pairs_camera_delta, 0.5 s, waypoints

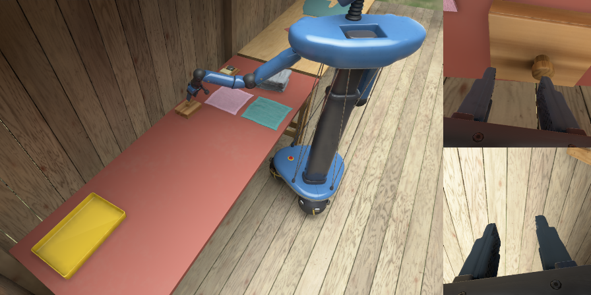R 1030 -449 2191, 9 57 82, -95 -20 24, 44. L -204 -341 1921, -30 46 83, -63 56 -54, 51. Base. Camera 2055, -3 -69 -73

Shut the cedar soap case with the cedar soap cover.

R: position x=+0 y=+0 z=+0 | L: position x=-16 y=+25 z=-16 rotation rx=+2.1 ry=-2.0 rz=-2.6 | base forward=+0 left=+0 turn_left=+0.0
